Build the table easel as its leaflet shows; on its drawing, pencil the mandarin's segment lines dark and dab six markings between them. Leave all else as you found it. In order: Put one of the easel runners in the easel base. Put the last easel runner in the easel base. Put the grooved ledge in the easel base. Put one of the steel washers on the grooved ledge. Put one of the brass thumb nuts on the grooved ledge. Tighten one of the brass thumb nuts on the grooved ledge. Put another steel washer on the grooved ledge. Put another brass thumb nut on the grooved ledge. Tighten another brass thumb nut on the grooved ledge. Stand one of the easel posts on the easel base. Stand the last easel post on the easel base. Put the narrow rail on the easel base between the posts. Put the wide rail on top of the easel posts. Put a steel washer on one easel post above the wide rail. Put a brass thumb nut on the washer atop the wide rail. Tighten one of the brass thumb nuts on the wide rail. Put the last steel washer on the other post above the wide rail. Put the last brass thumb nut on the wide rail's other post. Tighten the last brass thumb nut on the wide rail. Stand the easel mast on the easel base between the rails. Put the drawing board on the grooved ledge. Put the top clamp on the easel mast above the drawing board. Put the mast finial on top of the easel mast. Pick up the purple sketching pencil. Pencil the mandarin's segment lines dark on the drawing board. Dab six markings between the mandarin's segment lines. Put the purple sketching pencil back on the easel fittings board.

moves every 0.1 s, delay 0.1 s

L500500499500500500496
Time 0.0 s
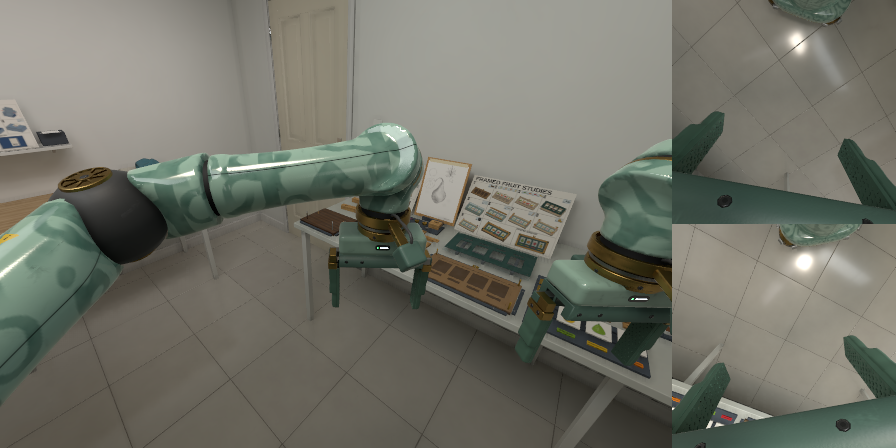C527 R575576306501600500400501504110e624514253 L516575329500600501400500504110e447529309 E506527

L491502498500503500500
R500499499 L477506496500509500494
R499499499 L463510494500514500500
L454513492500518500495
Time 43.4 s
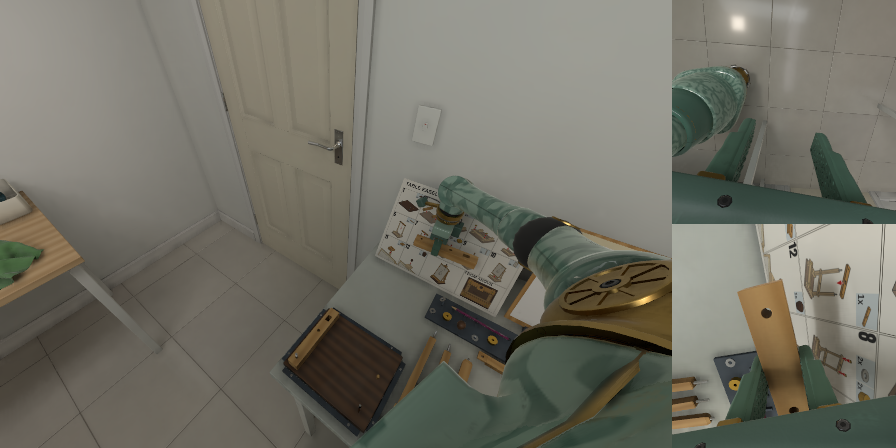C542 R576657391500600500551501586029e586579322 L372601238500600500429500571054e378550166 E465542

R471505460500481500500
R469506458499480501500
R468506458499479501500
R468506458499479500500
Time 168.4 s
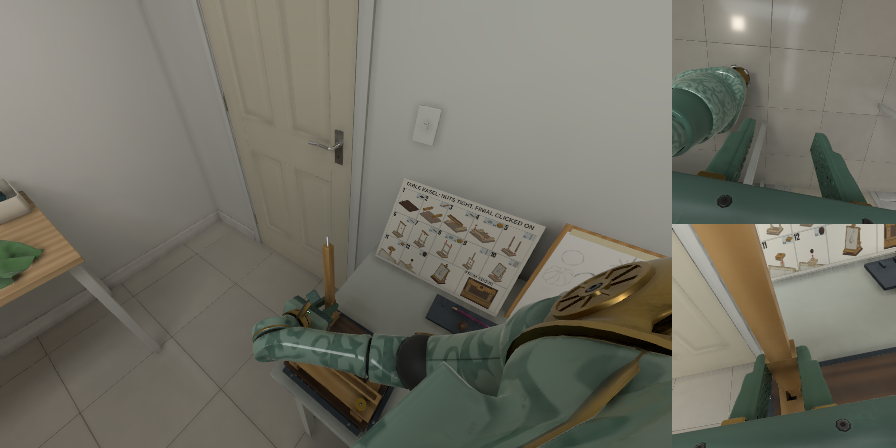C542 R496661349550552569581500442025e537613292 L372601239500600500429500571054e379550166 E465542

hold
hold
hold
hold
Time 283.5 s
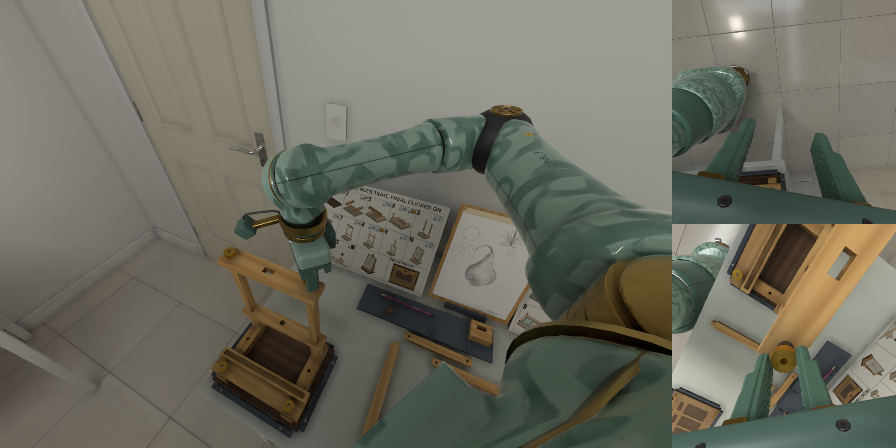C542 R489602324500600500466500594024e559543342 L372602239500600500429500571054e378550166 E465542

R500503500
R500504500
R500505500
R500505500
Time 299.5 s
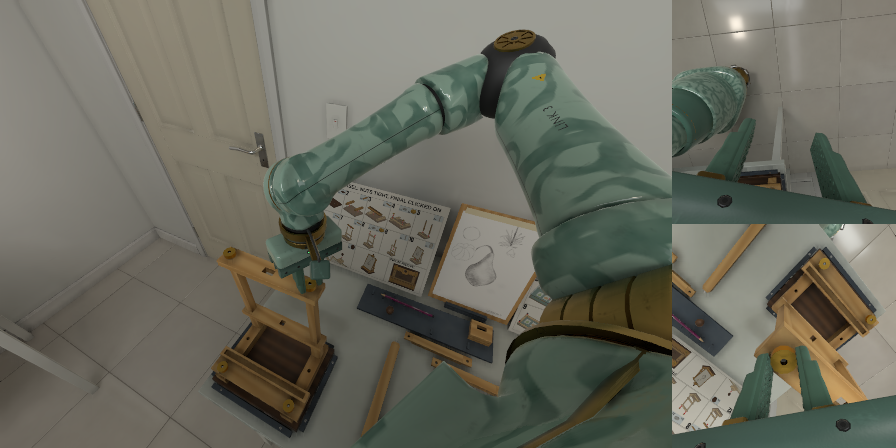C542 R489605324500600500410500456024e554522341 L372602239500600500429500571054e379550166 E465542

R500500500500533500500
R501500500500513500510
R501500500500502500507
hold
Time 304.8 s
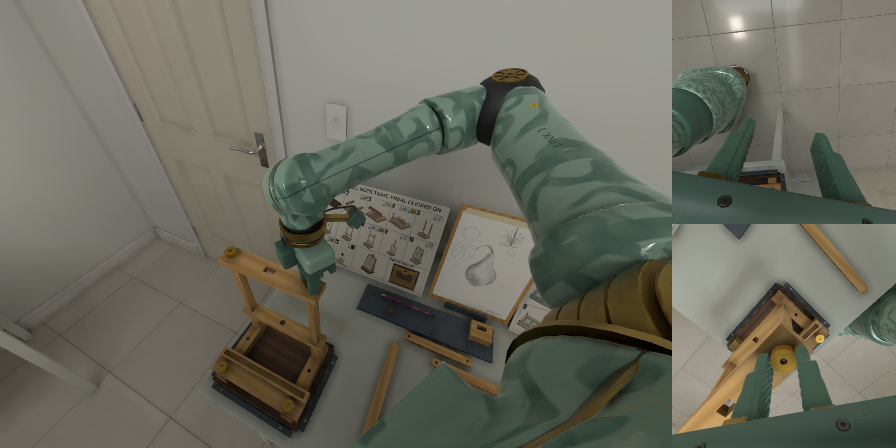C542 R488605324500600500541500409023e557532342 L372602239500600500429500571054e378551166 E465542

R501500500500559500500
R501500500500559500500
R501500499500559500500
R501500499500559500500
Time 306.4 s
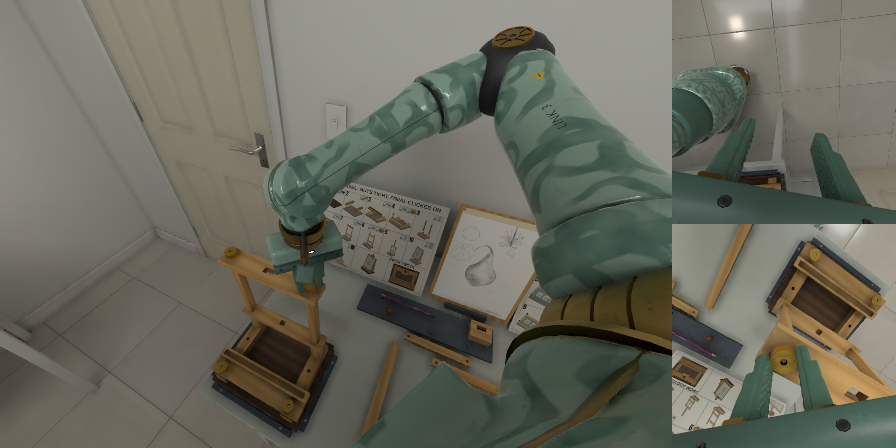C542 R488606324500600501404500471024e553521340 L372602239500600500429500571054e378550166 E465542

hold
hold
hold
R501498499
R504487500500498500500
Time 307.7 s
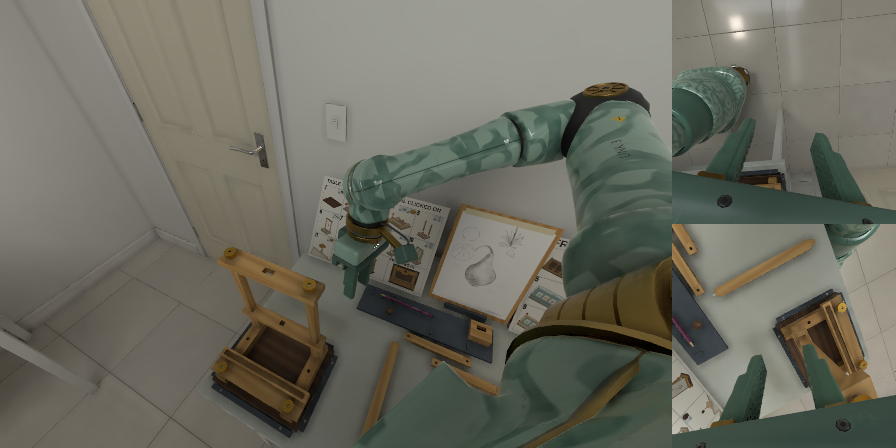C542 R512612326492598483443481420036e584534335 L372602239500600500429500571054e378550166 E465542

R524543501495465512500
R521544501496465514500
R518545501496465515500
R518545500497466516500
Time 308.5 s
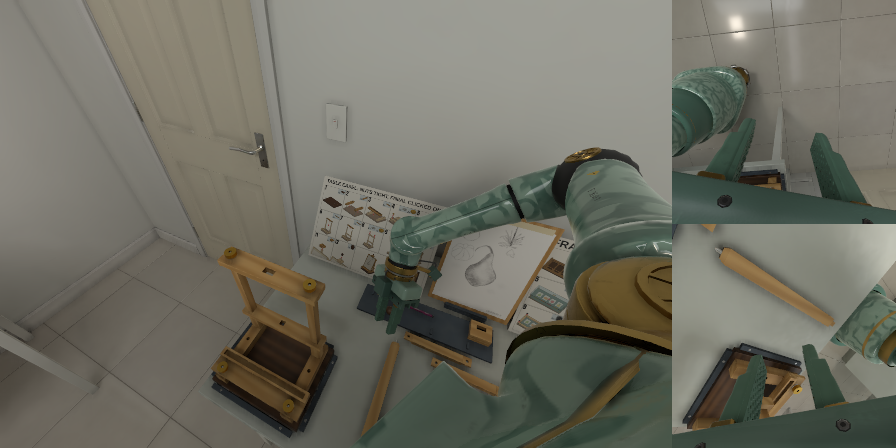C542 R529650326480588457546469417036e591553330 L372602239500600500429500571054e378550166 E465542

R517545501500469522500
R517545500500470523500
R516543500501472523500
R510535500501481516500
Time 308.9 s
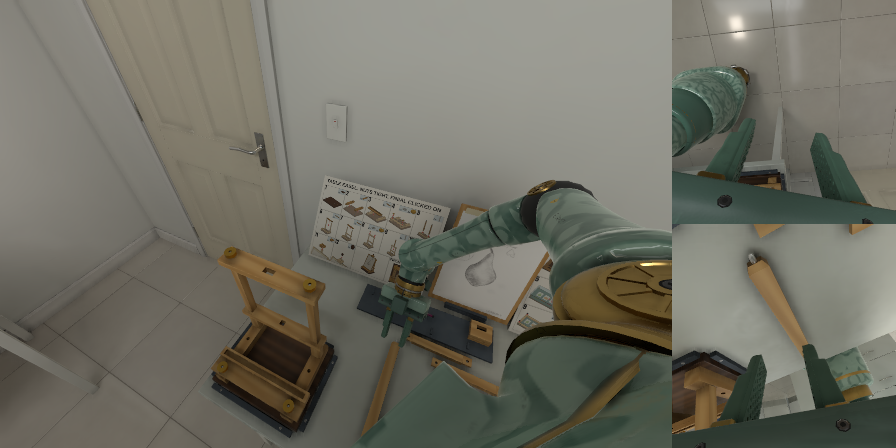C542 R537670327475580445584490447036e586566330 L372602239500600500429500571054e378550166 E465542

R504525500501491508500
R500513500
R500505500
R500501500501500500500
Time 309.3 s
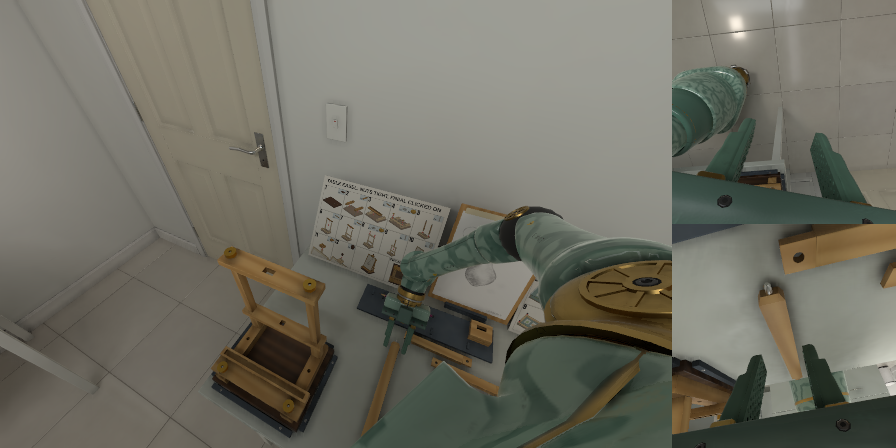C542 R538679327474578443591500458036e580576328 L372602239500600500429500571054e379550166 E465542

hold
R500500500
hold
R500501500e501503497
R499507497e500509494
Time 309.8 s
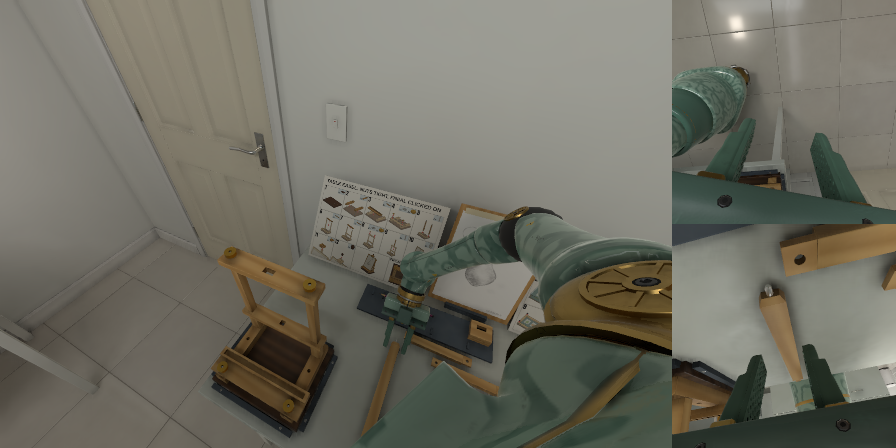C542 R538679327474578443591500458036e580576327 L372602239500600500429500571054e378550166 E465542

R498513494e497514493
R498517495500501500500
R499517498
R500517500e491518491
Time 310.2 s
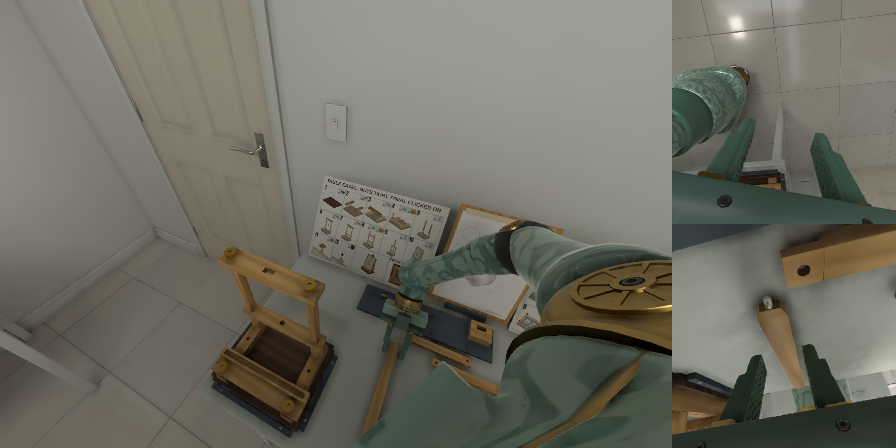C542 R537685325473578443591500458036e579582325 L372602239500600500429500571054e378550166 E465542

R501516500e492518490
R501510499
hold
hold
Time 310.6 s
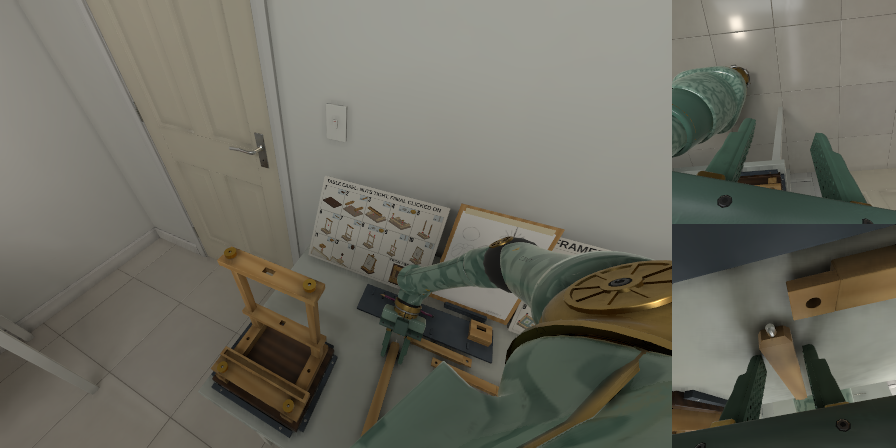C542 R537690325473578443591500458036e575588322 L372602239500600500429500571054e378550166 E465542

R500500500
hold
R500500500500500500464
hold
hold
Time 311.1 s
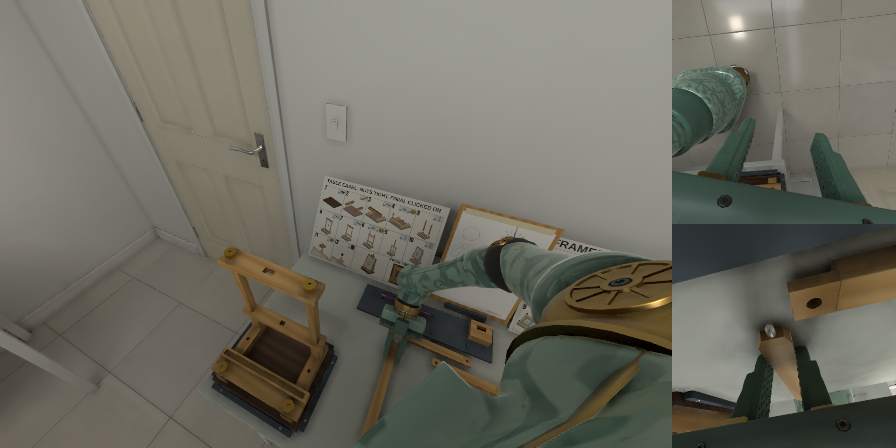C542 R537690325473578443591500458023e575588322 L372602239500600500429500571054e378550166 E465542

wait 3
R500478500
R500456500
R501445501
R501449499
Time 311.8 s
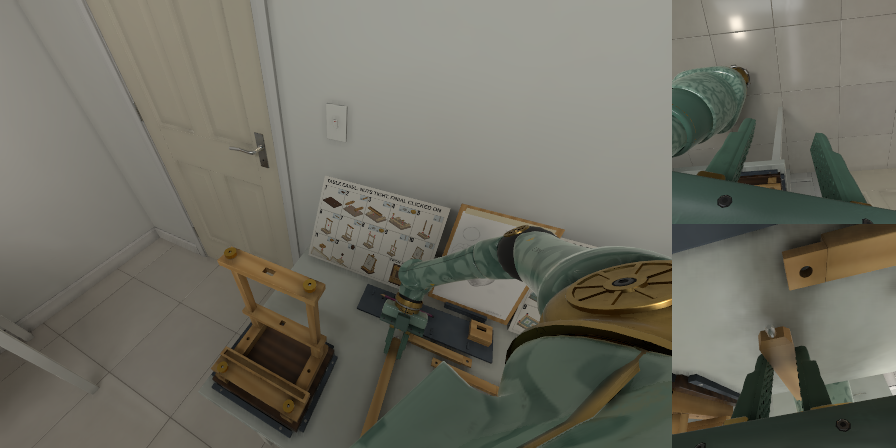C542 R537682325473578444591500457023e582581324 L372602239500600500429500571054e379550166 E465542

R500467499
hold
hold
hold
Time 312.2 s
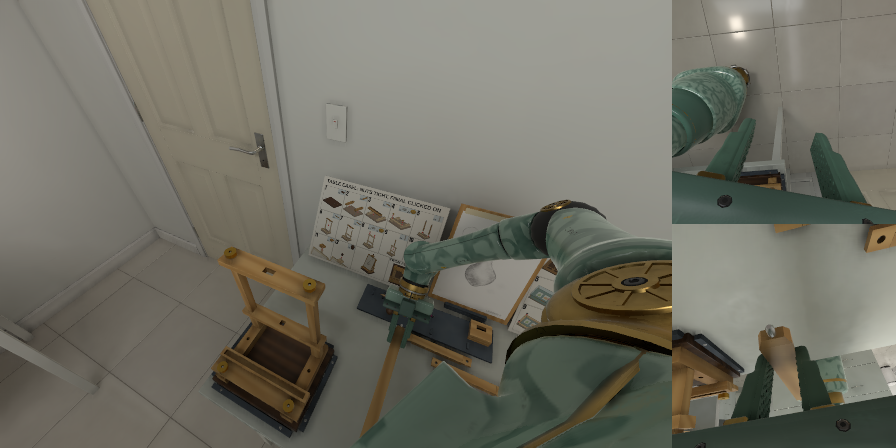C542 R537668325473578443591500457023e590571325 L372602239500600500429500571054e378550167 E465542

hold
B497503497
B493508491
B489514484
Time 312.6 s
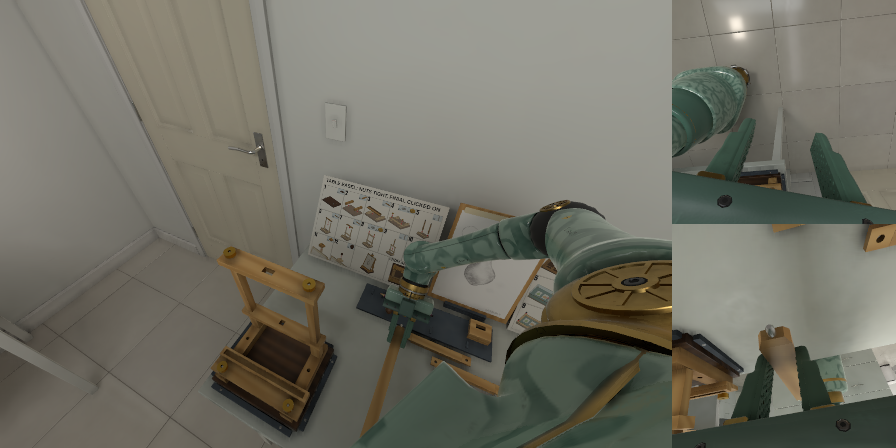C542 R537668325473578443591500458023e589571325 L372602238500600500429500571054e379550166 E465542

R500498498 B484520478
B480525472
B476529467
B474532463
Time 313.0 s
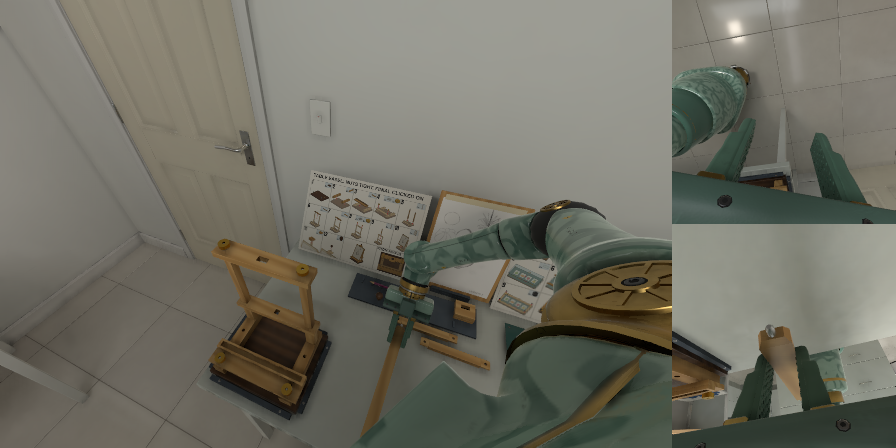C542 R537668325473578443591500458023e589571328 L372602239500600500429500571054e380550167 E465542

B472534461
B471536459
B470537459
B471536460
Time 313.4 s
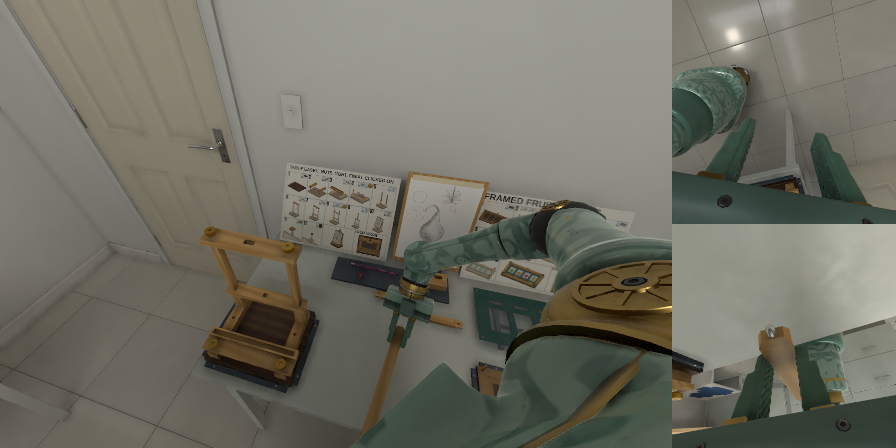C542 R537668325473578443591500457023e589571328 L372602239500600500429500571054e380550167 E465542

B473534462
B475531465
B478527469
B481523474
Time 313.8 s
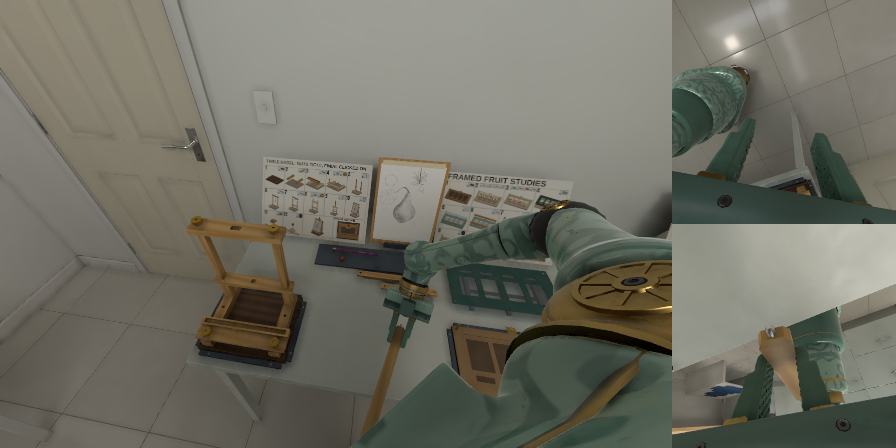C542 R537668325473578443591500457023e589571328 L372602239500600500429500571054e380550167 E465542

B485517481
B490511487
hold
hold
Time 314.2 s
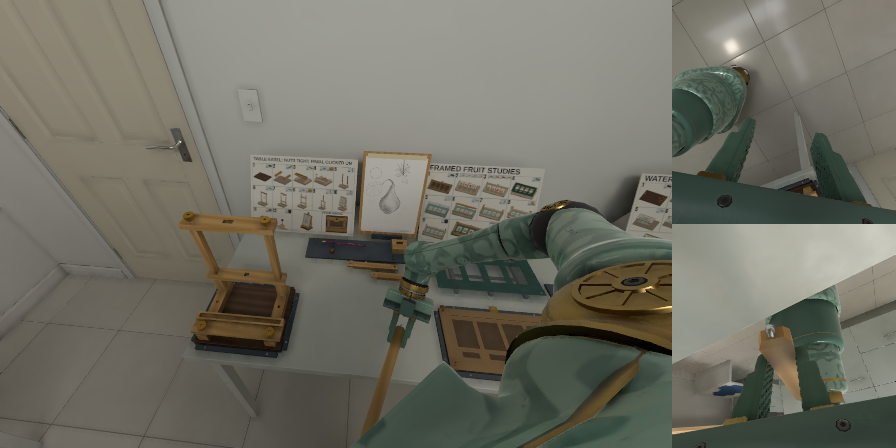C542 R537668325473578443591500457023e590571326 L372602239500600500429500571054e379550167 E465542

hold
hold
hold
hold
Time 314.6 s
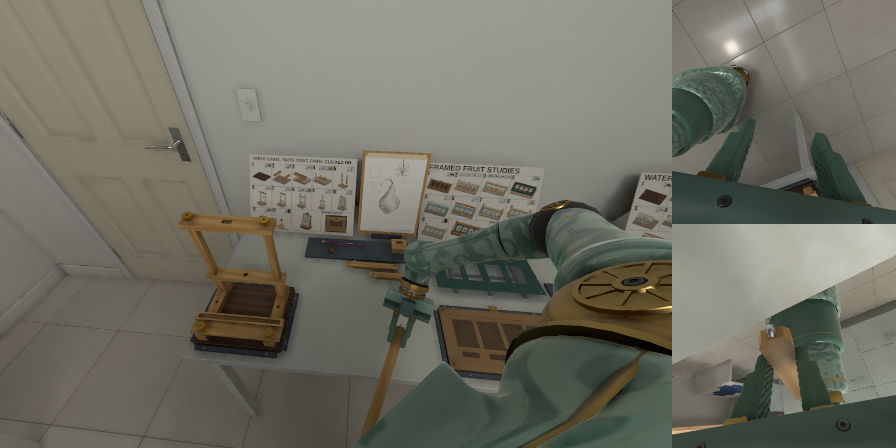C542 R537668325473578443591500458023e590571325 L372602239500600500429500571054e378550166 E465542

hold
R492488502504500500500
R483474502508499500500
R475463503512499499500
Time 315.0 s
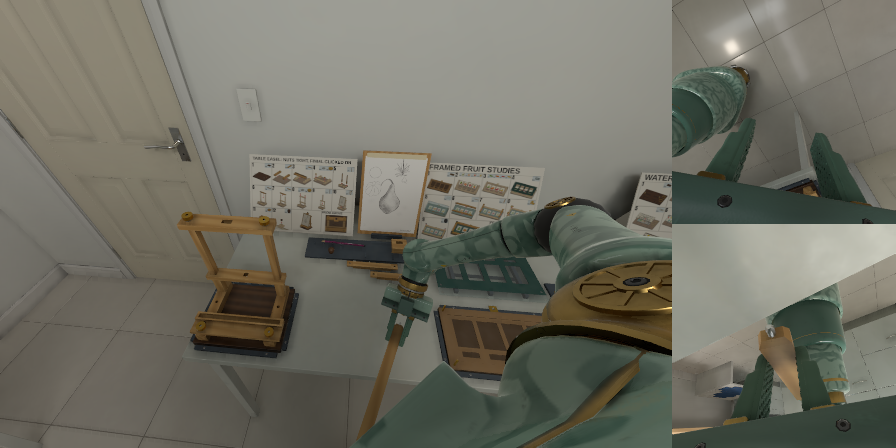C542 R535665326473580446591502458023e590570324 L372602239500600500429500571054e378550166 E465542

R472459504513499499500
R471457504513498499500
R471457504513498499500
R470457505514499498500
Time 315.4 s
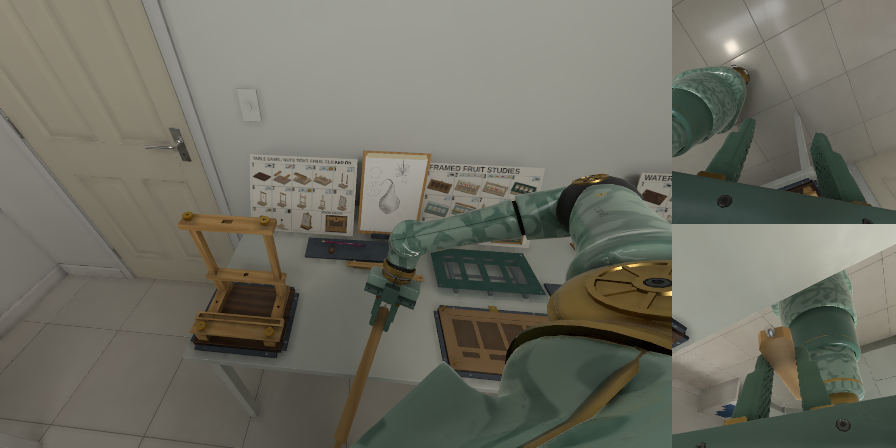C542 R524647327476590463592508461023e595561326 L372602239500600500429500571054e378550166 E465542

R470457505514499498500
R470456504514498498500
R471456504513498498500
R471456505513498498500e479489515
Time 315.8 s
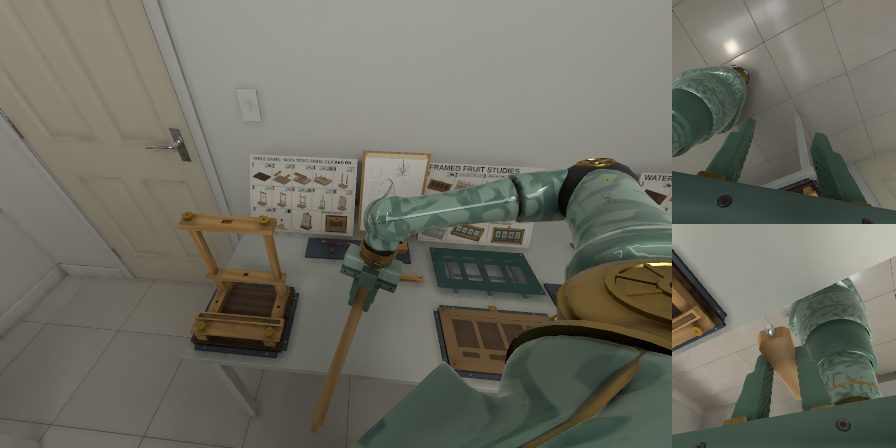C542 R511629329480596482593513465023e592556329 L372602239500600500429500571054e378550166 E465542

R471456505514498498500
R471456505514498497500
R470456504513498497500
R470456505513498497500
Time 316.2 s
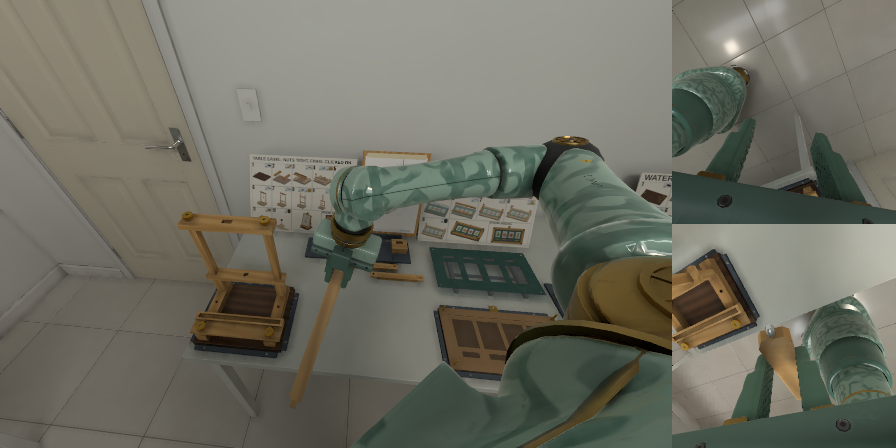C542 R499610332484599502594516471023e582551335 L372602239500600500429500571054e378550166 E465542

R471456505514498496500
R471455504514498496500
R471454504513498496500
R471454505513498496500
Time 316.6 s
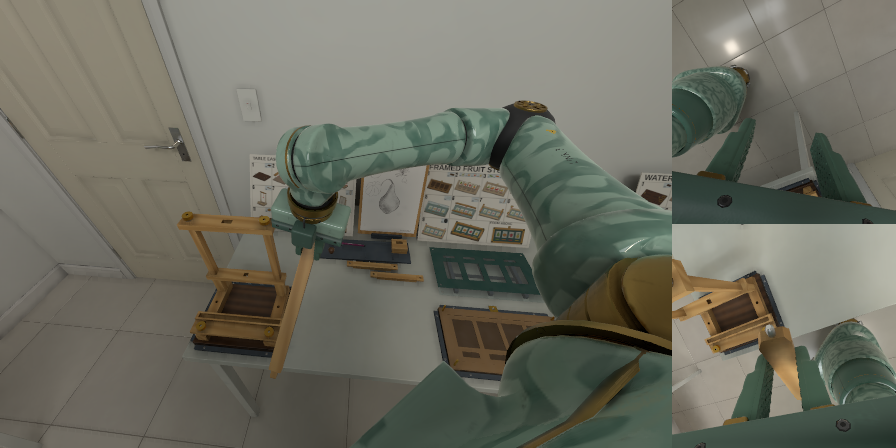C542 R486591333489597521596516477023e565542341 L372602239500600500429500571054e378550166 E465542

R471455505514498496500
R470455507514498496500
R469457511513499496500
R468460517513499496500
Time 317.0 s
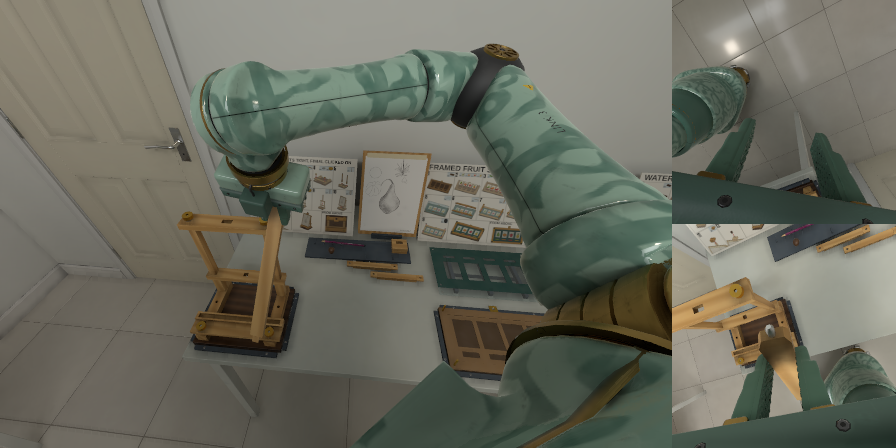C542 R474572336494591540598514483023e547526341 L372602239500600500429500571054e378550166 E465542

R468463524514498495500
R468468531514498495500
R468472535514498495500
R468475538514498495500
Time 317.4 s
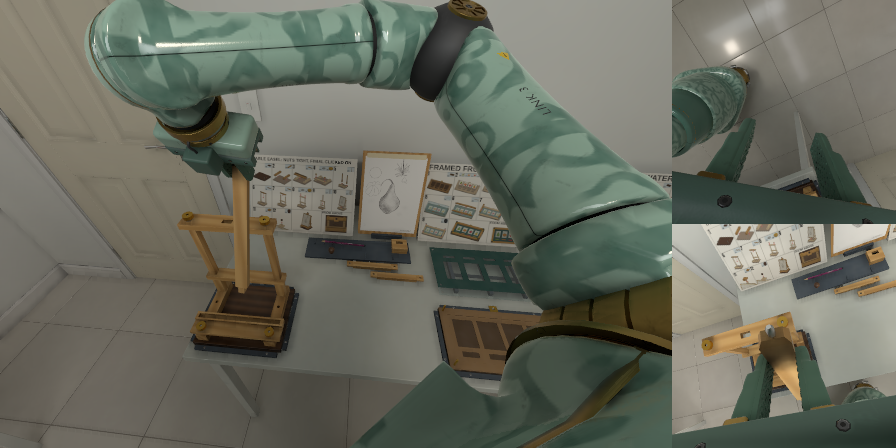C542 R460557347501582557599509486023e532515336 L372602239500600500429500571054e378550167 E465542

R468476539514499495500
R468476540514499495500
R470478538513498495500
R478488528510499496500
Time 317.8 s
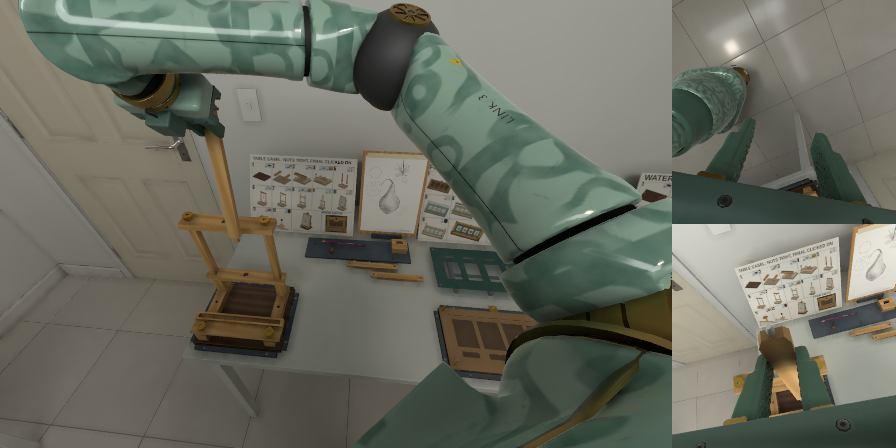C542 R446546364506570571599503489023e517516331 L372602239500600500429500571054e379550166 E465542

R487497518507499498500
R494501509
R499501504501499500500
R500501501
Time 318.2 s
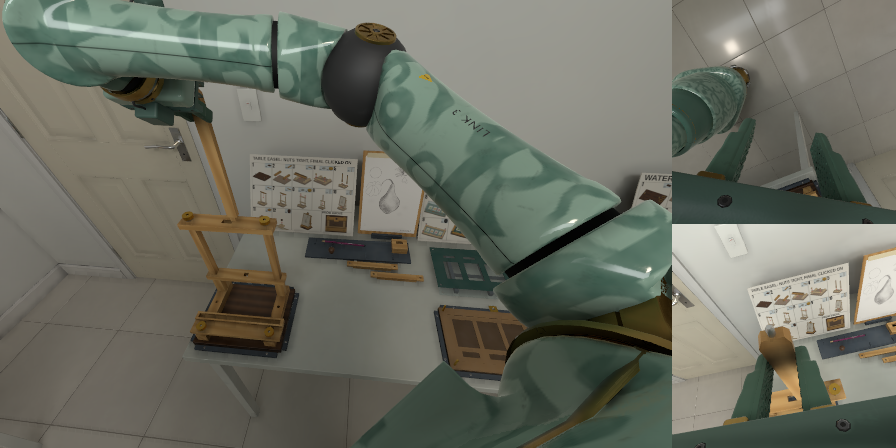C542 R441544370508563577599500490023e509519328 L372602239500600500429500571054e379550166 E465542

hold
hold
hold
R491502502
R482504504501501499500
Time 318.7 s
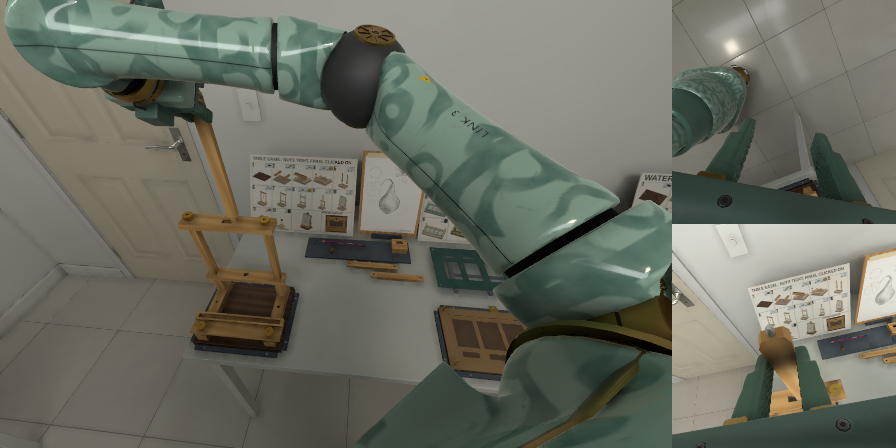C542 R441544370507563577600500490023e509520328 L372602239500600500429500571054e379550166 E465542

R484503503
R492501501
R499500500500499501500
hold
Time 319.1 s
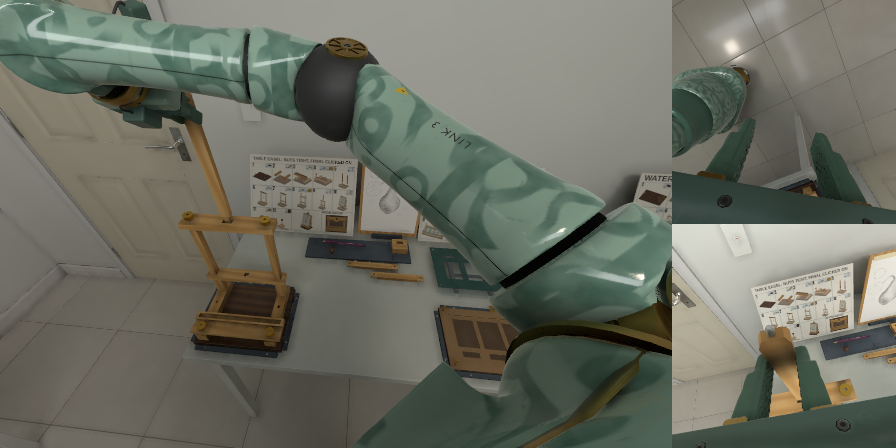C542 R435546372509563578599499489023e503522324 L372602239500600500429500571054e379550167 E465542

hold
hold
hold
R500499500
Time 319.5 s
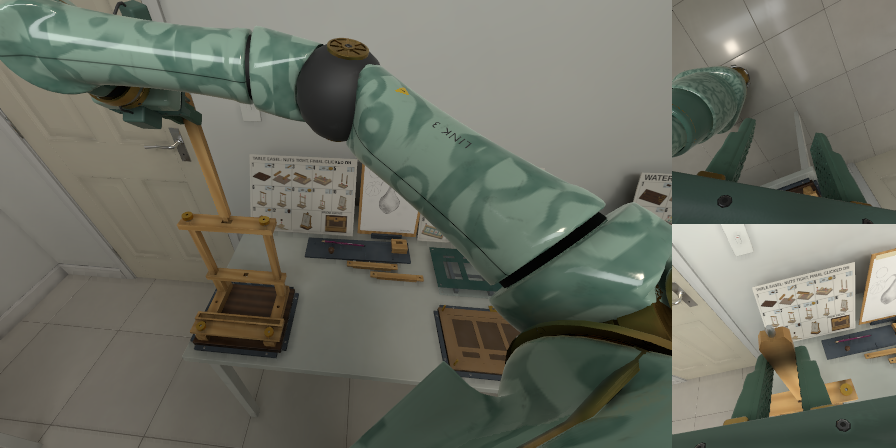C542 R435546372508563577599500490023e502522324 L372602239500600500429500571054e379550166 E465542

hold
R500500500
R500501499
R500503499
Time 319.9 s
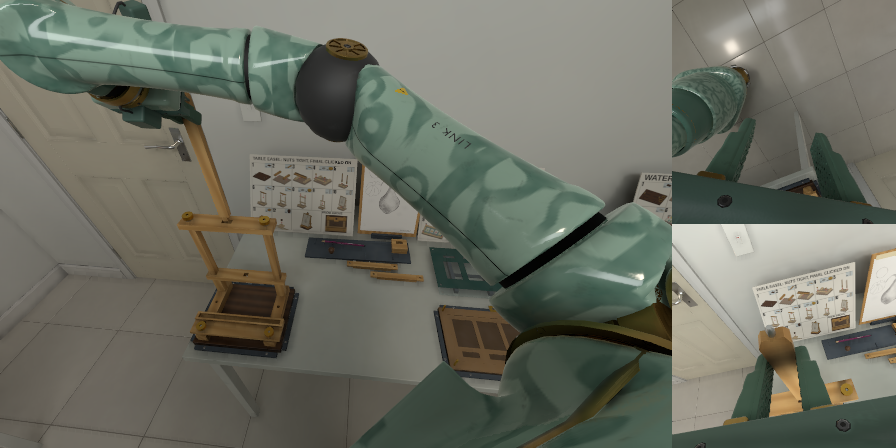C542 R435546372508563577599500490023e502522324 L372602239500600500429500571054e378550166 E465542

R501504499
R501505500
R501505500
R500505500
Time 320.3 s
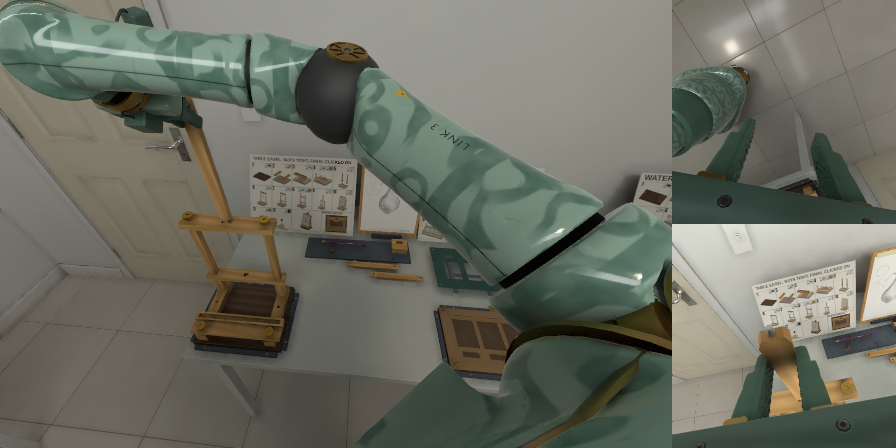C542 R435548372508563577599500490023e502523324 L372602239500600500429500571054e378550166 E465542

R500504500
R501504499
R501505499
R501505500
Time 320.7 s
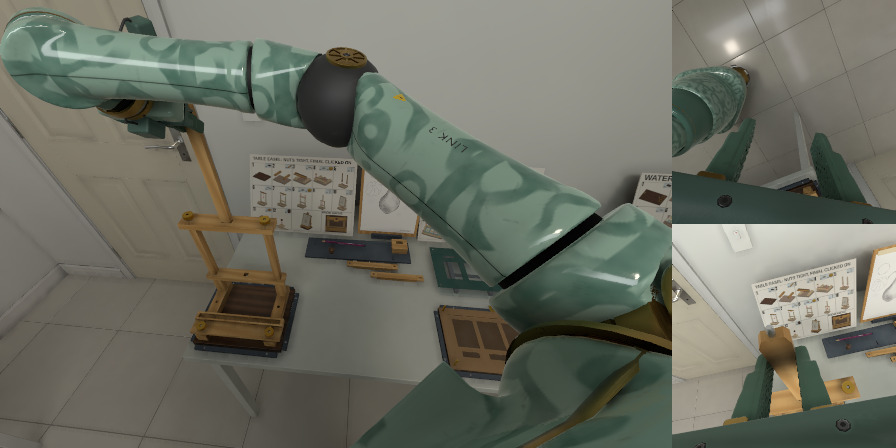C542 R435550372508563577599500490023e503524325 L372602239500600500429500571054e379550166 E465542

R500504500
hold
hold
hold
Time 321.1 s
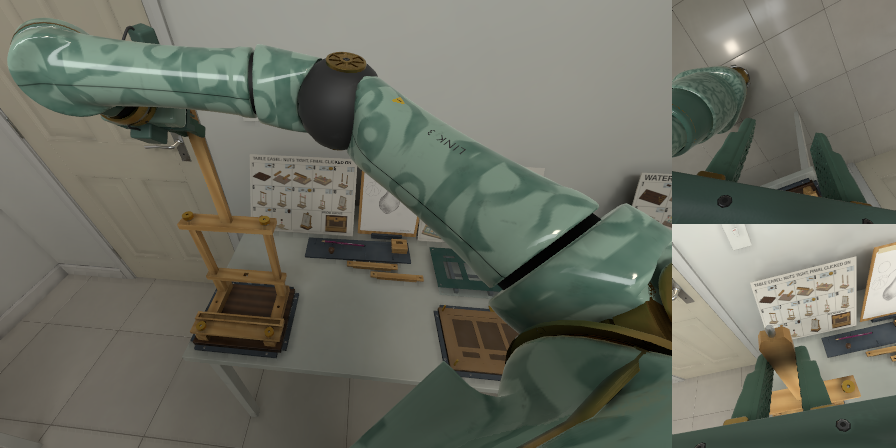C542 R435552372508563577599500490023e502525325 L372602239500600500429500571054e379550166 E465542

R501507500
R501521500
R501531500
R501534500
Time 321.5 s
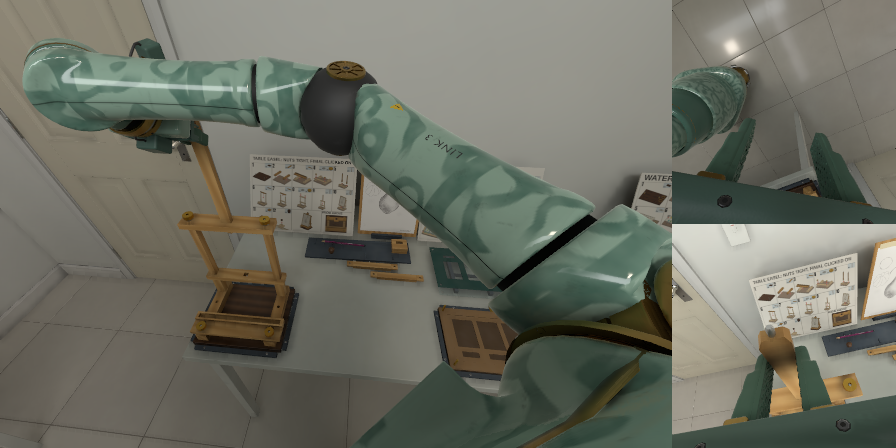C542 R435557372508563578599500490023e503527326 L372602239500600500429500571054e378550167 E465542

R500534499
R500535499
R500535499
R501534499
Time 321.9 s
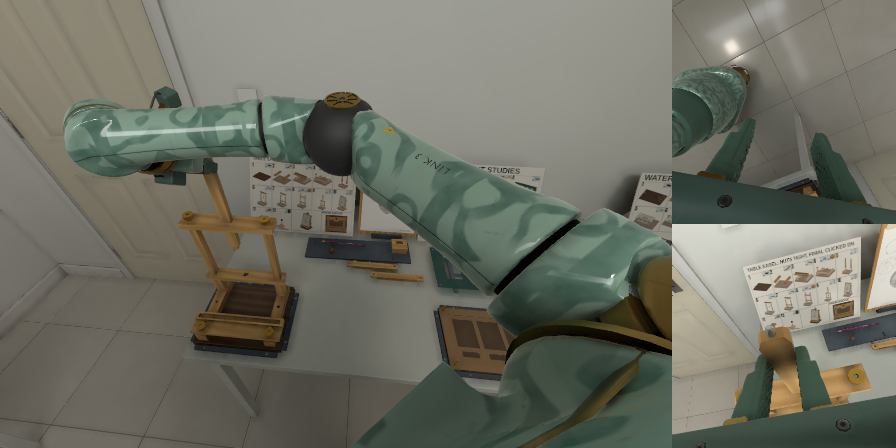C542 R435572372508563578599500490023e503535327 L372602239500600500429500571054e379550166 E465542

R501534499
R501534499
R500534499
R500534499
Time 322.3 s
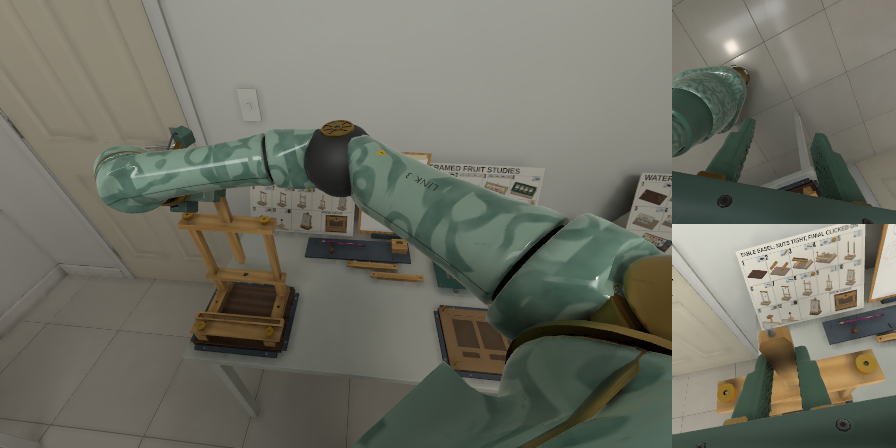C542 R435587372508563577599500490023e503543327 L372602239500600500429500571054e379550166 E465542

R501527499
R501513500500500500500
hold
hold
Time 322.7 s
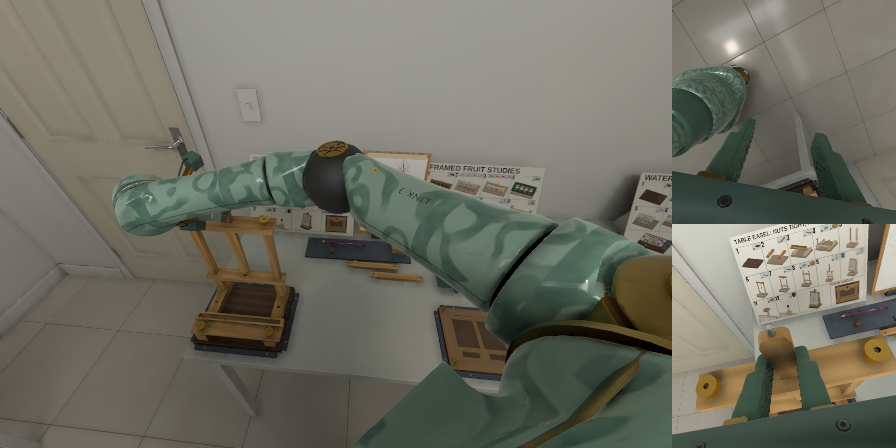C542 R435596372508563577599500490023e502549326 L372602239500600500429500571054e379550166 E465542

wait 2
R500500500
R500501499500500501500
R501503499
R501504500
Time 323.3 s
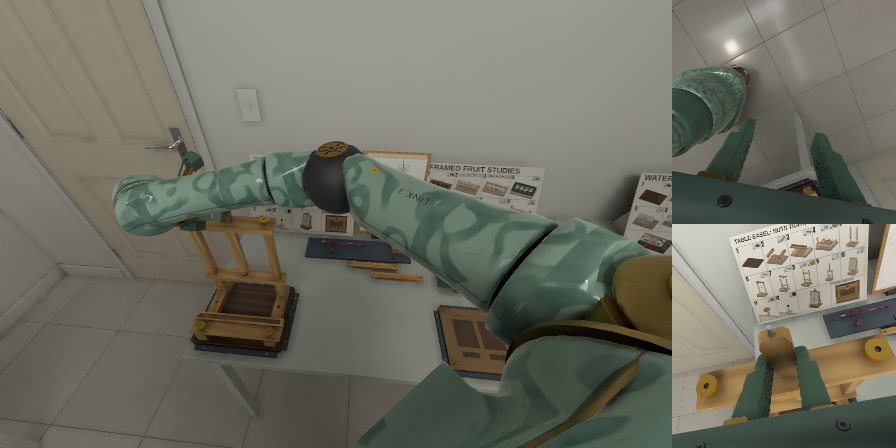C542 R435597372508563577599500490023e502549326 L372602239500600500429500571054e379550166 E465542

R501505500
R500505499
R500505499
R500505500
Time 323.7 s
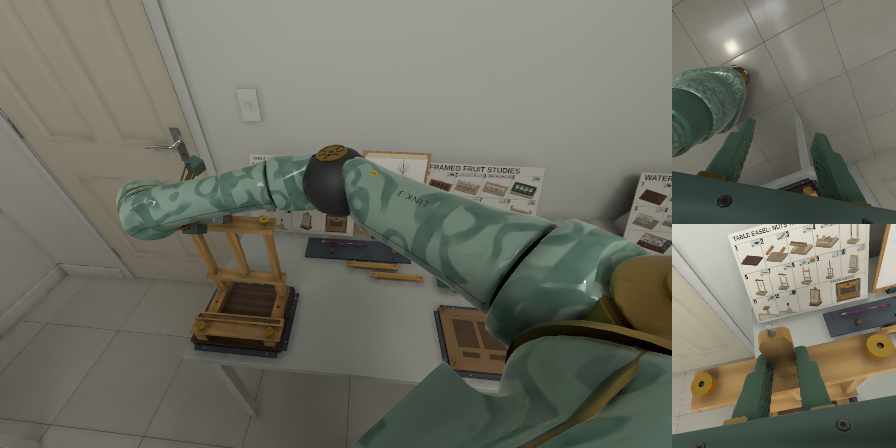C542 R435599372508563577599500490023e502550326 L372602239500600500429500571054e379550166 E465542

R500505500
R500504499
R500504499
R500503499
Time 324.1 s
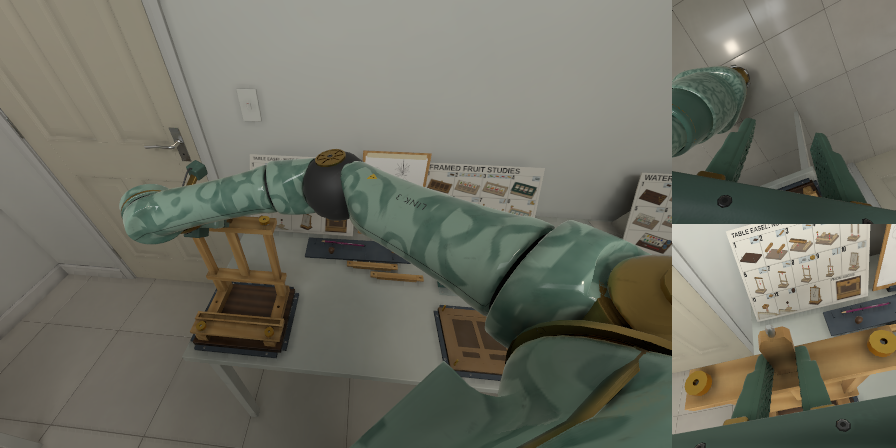C542 R435601372508563577599500490023e502551326 L372602239500600500429500571054e379550166 E465542

R501502500
hold
hold
hold
R500500500
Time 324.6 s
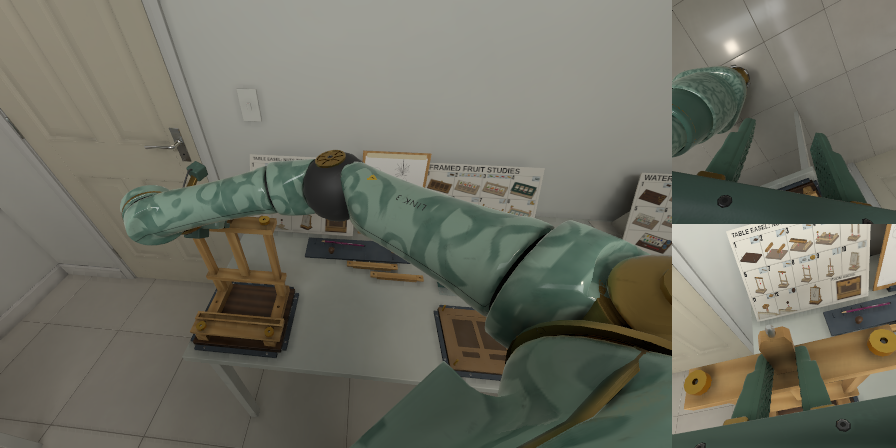C542 R435601372508563577599500490023e502552326 L372602239500600500429500571054e378550166 E465542

hold
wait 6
R500500500500500500517
hold
hold
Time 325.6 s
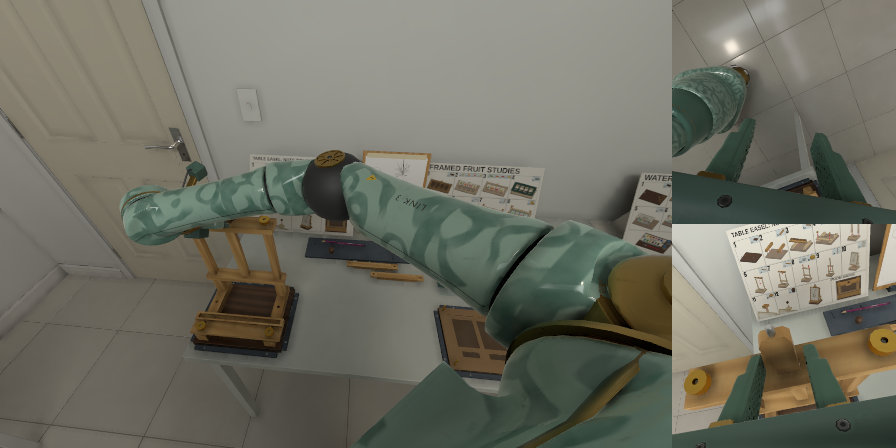C542 R435601372508563577599500490040e501552325 L372602239500600500429500571054e378550166 E465542

R501499500
R501497497
R499489486
R502482477500501502500
R519480478497505506500
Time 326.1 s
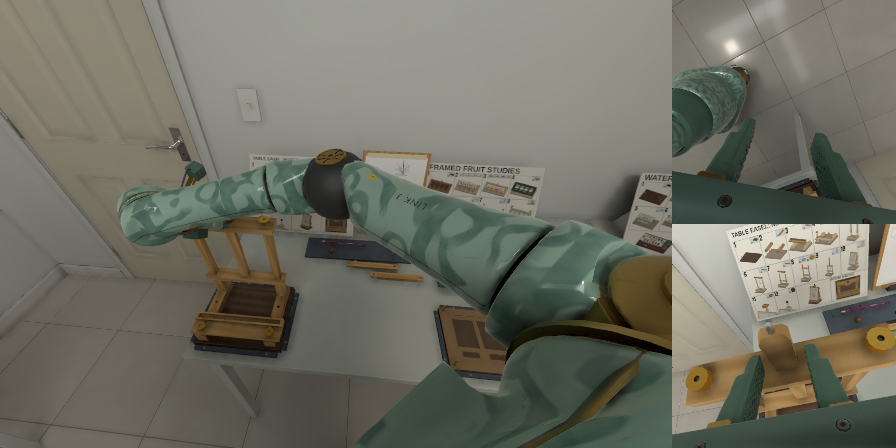C542 R434600369508563577599500490040e502551326 L372602239500600500429500571054e378550166 E465542

R538484487494508510500
R550491501492511513500
R555499510491513514500
R556503513490514514500
